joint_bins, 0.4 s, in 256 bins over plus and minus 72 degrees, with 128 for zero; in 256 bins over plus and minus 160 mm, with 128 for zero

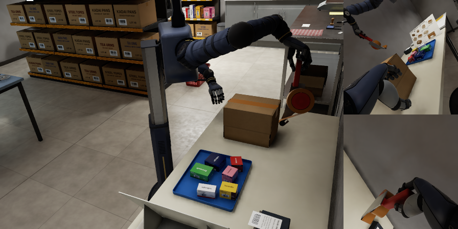R joints 137 55 -127 113 69 -94 63, 511 -380 1299, -15 -44 -89, 92 -39 3, 16, tips 16 32 124, 24 62 125, 6 63 125, -10 43 56, -22 41 51. L joints 6 64 -59 113 130 -29 -106, 265 127 914, 4 -47 -88, -8 88 -47, 70, tips 15 -4 124, 21 -90 125, 4 -89 125, -13 -90 122, -28 -91 108. Torso joints 859. Base. Camera -112 -1493 1786, 5 87 -49, 99 -10 -9

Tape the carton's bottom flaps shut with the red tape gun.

100 140 136 118 102 136 112 4 128 128 128 128 128 128 128 128 128 128 128 128 128 128 128 128 128 128 128 129 128 128 185 128 128 128 128 128 128 128 128 128 128 128 128 128 128 128 127 128 128 128
